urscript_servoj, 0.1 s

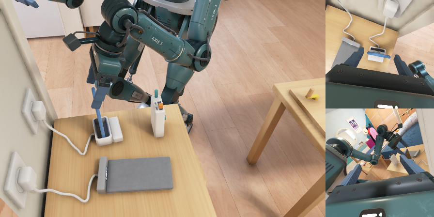R joints 8 23 8 119 -69 88 -31, 353 -130 326, -1 100 -7, 93 -2 -36, 110. L joints 24 6 -14 111 23 -110 166, 479 128 175, 31 -25 -92, -62 -78 -1, 86. Torso joints 235. Camera 792 524 615, -59 -36 -72, -55 84 3
servoj([0.1335, 0.4058, 0.1403, 2.0842, -1.1992, 1.5397, -0.5362]) # right
rq_move(0) # right
servoj([0.4234, 0.1109, -0.2464, 1.9437, 0.3952, -1.9196, 2.9013]) # left
rq_move(55) # left
set_torso([0.235])

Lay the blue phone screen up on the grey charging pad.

servoj([0.4052, 0.1078, -0.2548, 1.9174, 0.3808, -1.8753, 2.8888]) # left
